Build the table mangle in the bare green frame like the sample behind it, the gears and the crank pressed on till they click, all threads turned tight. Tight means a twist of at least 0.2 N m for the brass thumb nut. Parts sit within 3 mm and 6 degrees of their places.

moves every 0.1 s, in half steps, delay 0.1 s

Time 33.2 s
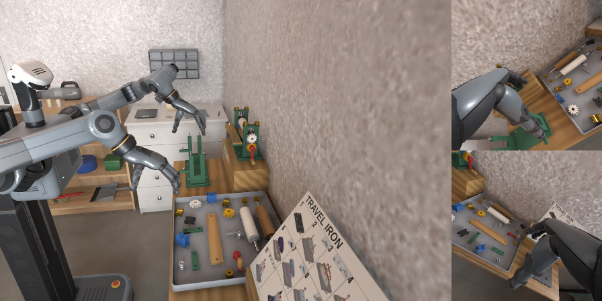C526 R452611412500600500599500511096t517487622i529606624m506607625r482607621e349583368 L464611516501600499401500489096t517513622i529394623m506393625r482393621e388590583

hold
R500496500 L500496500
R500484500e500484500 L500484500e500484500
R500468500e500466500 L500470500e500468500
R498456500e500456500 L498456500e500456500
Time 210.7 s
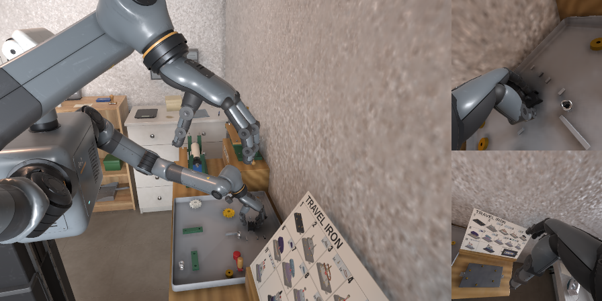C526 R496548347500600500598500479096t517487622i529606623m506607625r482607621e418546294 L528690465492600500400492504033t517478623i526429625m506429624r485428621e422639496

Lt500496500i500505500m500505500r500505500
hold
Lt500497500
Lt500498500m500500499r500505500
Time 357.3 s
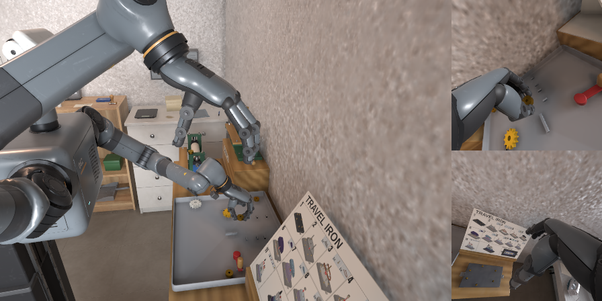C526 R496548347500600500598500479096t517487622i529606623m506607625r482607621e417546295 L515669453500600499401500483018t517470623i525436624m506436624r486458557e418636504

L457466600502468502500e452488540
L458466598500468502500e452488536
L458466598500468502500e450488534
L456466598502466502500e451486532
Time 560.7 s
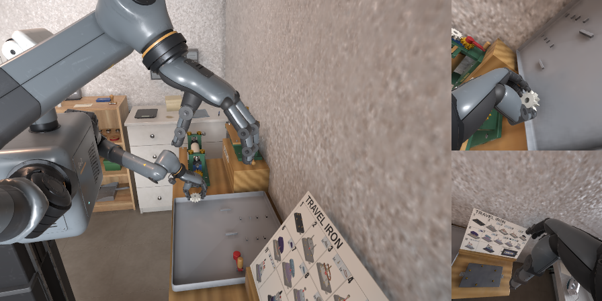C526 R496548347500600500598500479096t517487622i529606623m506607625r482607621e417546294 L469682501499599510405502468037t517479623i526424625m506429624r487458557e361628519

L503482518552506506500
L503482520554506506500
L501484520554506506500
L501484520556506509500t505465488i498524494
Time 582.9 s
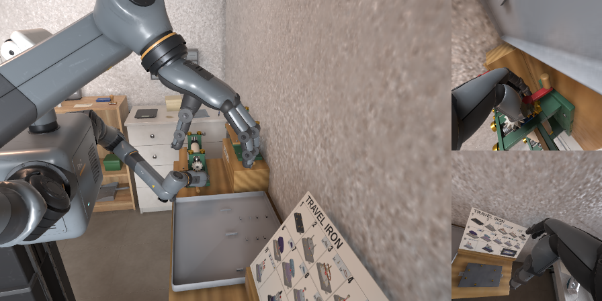C526 R496549345500600500598500478096t517487622i529606623m506607625r482607621e416546294 L469676530487529595402481492016t516469623i525437625m506437624r486457556e379626524

L492500546
L498504508500500500500 B500500500
L498502506502496500500
hold
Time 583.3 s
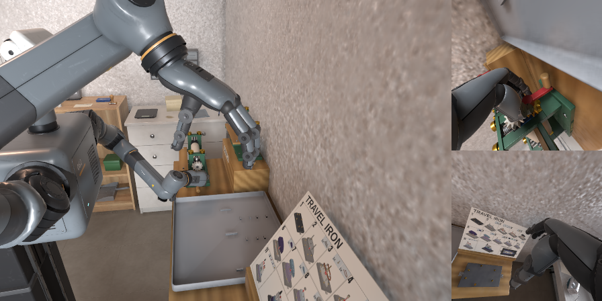C526 R496549345500600500598500478096t517487622i529606623m506607625r482607621e417546294 L469676531487528595402482492015t514468622i525437625m506437624r486457556e379625524

hold
R500500496 L498500508500498500500
hold
L498500508500498500500
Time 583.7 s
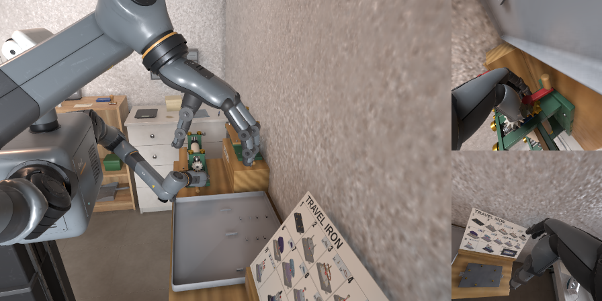C526 R496549346500600500598500478096t517487622i529606623m506607625r482607621e417546294 L469676531487528595402482492015t513468622i525437625m506437624r486457556e379626524

L500500502502496500500
L500500496
L500500492500496498500
L503500488500496498500
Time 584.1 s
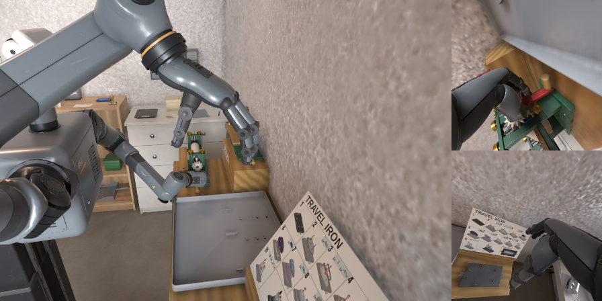C526 R496548346500600500598500478096t517487622i529606623m506607625r482607621e417546294 L469676531486527595402482490015t513468622i525437625m506437624r486457556e380627523

L503500488
hold
hold
L500498498500500500500 B500500500
hold
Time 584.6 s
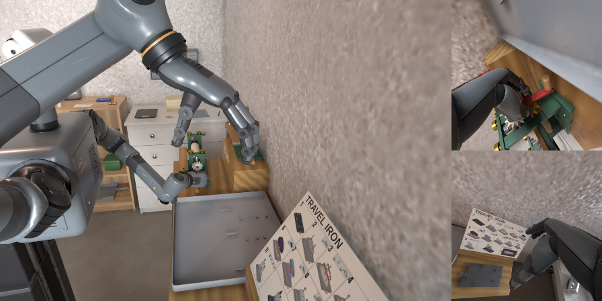C526 R496548346500600499598500478096t517487622i529606623m506607625r482607621e417546294 L470676530484527595402483489015t512468622i525437625m506437624r486457556e381628523

hold
Lt513455473m500523487
L500500500
hold
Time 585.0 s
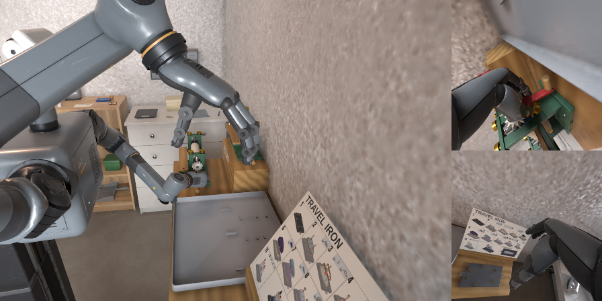C526 R496548346500600500598500478096t517487622i529606623m506607625r482607621e417546294 L470676530485527595402483489015t513468622i525437625m506437624r486457556e381628523

hold
hold
L500500500500500500500t509466484i498519493m500517492
Lt503489497i499506498m500505498
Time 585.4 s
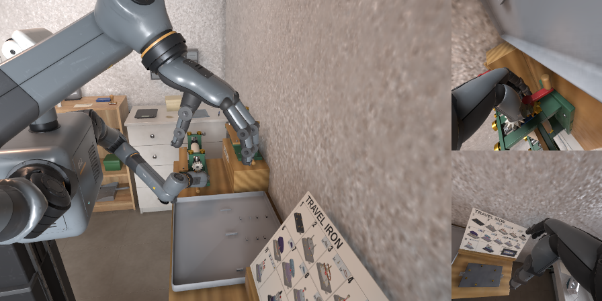C526 R496548346500600500598500478096t517487622i529606623m506607625r482607621e417546294 L470676530485527595402483489015t514469622i525437625m506437624r486457556e381627523

Lt500501500i500499500m500499500
Lt499501500i500499500m500498500
L500500500t499501500i500499500m500498500
Lt500501500i500498500m500497500
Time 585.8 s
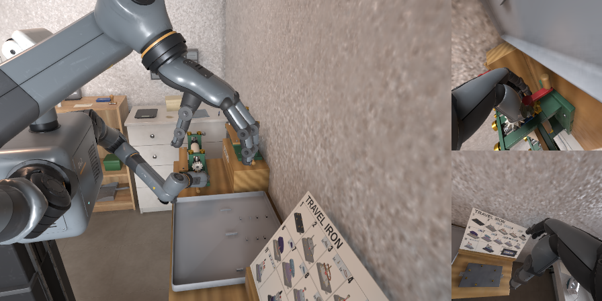C526 R496548346500600500598500478096t517487622i529606623m506607625r482607621e417546294 L470676530485527595402483490021t513472623i525435625m506435624r486457556e380627523

Lt501506500i501494500m500493500r500501502
Lt502508500i501493499m500492500r500501505
Lt503505500i500496499m500496500r500501505
Li500499500r500501505
Lr500501505
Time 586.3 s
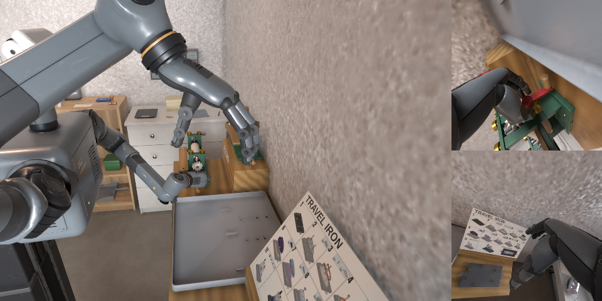C526 R496548346500600500598500478096t517487622i529606623m506607625r482607621e417546294 L470676530485527595402483489034t515478623i526429624m506428624r487458560e381628523

Lr500501504
Lt500499501r500501504
Lr500501502
hold
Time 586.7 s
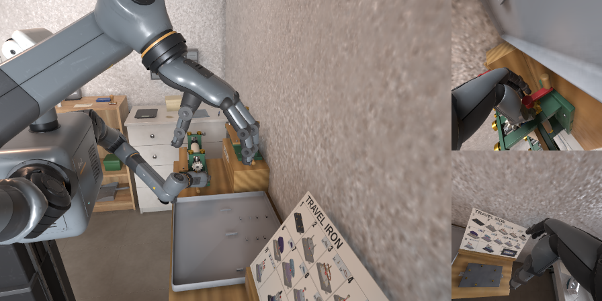C526 R496548346500600500598500478096t517487622i529606623m506607625r482607621e417546294 L470676530485527595402483489033t517478623i526429625m506428624r487459566e381628523

L500500496
L503500480500498500500
L506498460
L509494438
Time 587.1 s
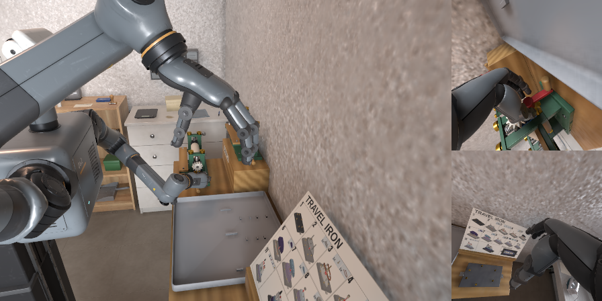C526 R496548346500600500598500478096t517487622i529606623m506607625r482607621e417546294 L470677527484527595402483489032t517477624i526429625m506428624r487460567e381629522

L511484424t500503500i500497500m500498501
L511456428t500509500i501492500m500492501
L509430440t500514500i501487500m500487501e530508491
L508416450i501489500m500489500
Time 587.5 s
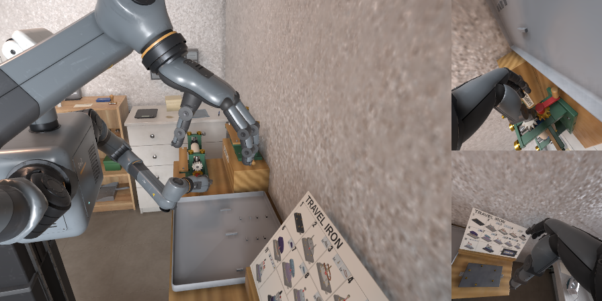C526 R496548346500600500598500478096t517487622i529606623m506607625r482607621e417546294 L472670512484527595402483489042t517482624i526424625m506424625r487460567e386635517

L508420456
L505440468
L503462480
L500482490
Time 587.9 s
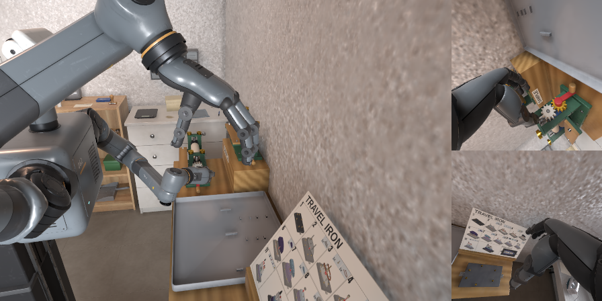C526 R496548346500600500598500478096t517487622i529606623m506607625r482607621e417546294 L473655504484527595402483489060t516491624i527415625m506415625r487460567e393636515

L500494498
L500500502
hold
hold
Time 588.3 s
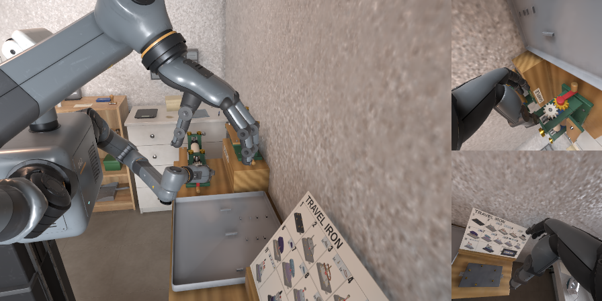C526 R496548346500600500598500478096t517487622i529606623m506607625r482607621e417546294 L474654503484527595402483489060t516492624i527415625m506415625r487460567e394636515

hold
hold
hold
hold
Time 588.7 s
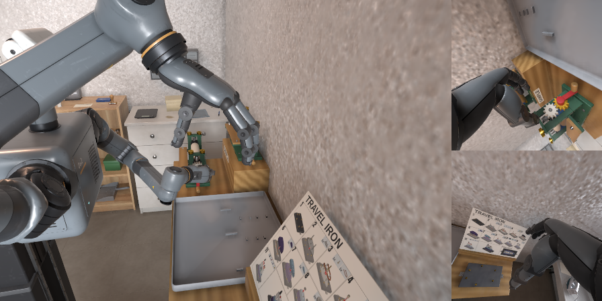C526 R496548346500600500598500478096t517487622i529606623m506607625r482607621e417546294 L474654503484527595402483488060t516492624i527415625m506415625r487460567e394636515

hold
hold
hold
hold
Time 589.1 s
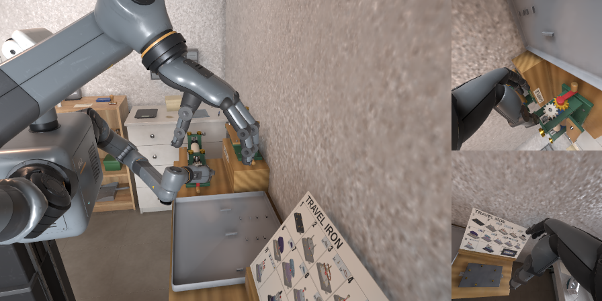C526 R496548346500600500598500478096t517487622i529606623m506607625r482607621e417546294 L474654503484527595402483488060t516492624i527415625m506415625r487460567e394636515

done
